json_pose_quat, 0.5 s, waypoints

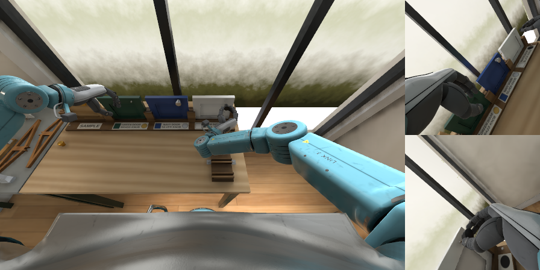R 568 -114 174, 100 0 0, 0 -100 -4, 19, tips 16 29 124, 24 64 126, 6 63 125. L 483 340 262, 19 -8 -98, -91 37 -21, 25, tips 15 -27 124, 23 -67 125, 6 -67 125. Base. Head 0 56. Camera 114 0 631, 56 0 -83, 0 -100 0
{"right": {"position": [0.568, -0.114, 0.174], "rotation": [0.013, -0.707, 0.014, -0.707], "gripper": 0.019, "thumb": [0.016, 0.029, 0.124], "index": [0.024, 0.064, 0.126], "middle": [0.006, 0.063, 0.125]}, "left": {"position": [0.483, 0.340, 0.262], "rotation": [0.059, -0.556, 0.825, -0.086], "gripper": 0.025, "thumb": [0.015, -0.027, 0.124], "index": [0.023, -0.067, 0.125], "middle": [0.006, -0.067, 0.125]}, "base": [0.000, 0.000, 0.000], "head": [0.000, 0.978]}

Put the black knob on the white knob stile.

{"right": {"position": [0.588, -0.117, 0.163], "gripper": 0.004, "thumb": [0.016, 0.038, 0.122], "index": [0.024, 0.059, 0.124], "middle": [0.007, 0.059, 0.123]}, "left": {"position": [0.514, 0.271, 0.258], "rotation": [0.019, -0.588, 0.802, -0.102], "gripper": 0.034, "thumb": [0.015, -0.022, 0.124], "index": [0.023, -0.071, 0.125], "middle": [0.006, -0.071, 0.125]}}
